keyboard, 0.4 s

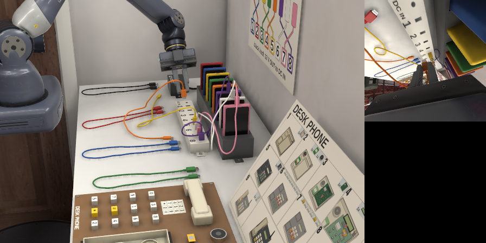R -4 616 1472, 16 76 -63, 99 -10 14, 15. Base. Camera 1535, 0 44 90, 100 1 0

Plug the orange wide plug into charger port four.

> d16 f36 s4 k4 q1 j2 x15
